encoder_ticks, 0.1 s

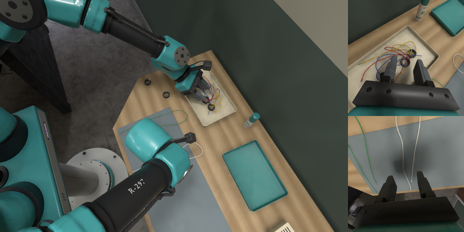R joints 3 29 112 148 -39 22, 536 -211 84, 7 1 -100, -1 -100 -1, 50. L joints -18 57 76 40 15 106, 776 -71 58, 48 -60 -64, -78 -63 0, 40. Camera 528 -335 686, 16 34 -93, 89 -45 -1
2078,2373,3318,3731,1606,2301,50,1838,2699,2911,2503,2222,3256,40

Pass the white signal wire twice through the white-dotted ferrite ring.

2077,2373,3318,3730,1606,2302,50,1862,2649,2971,2612,2231,3138,56
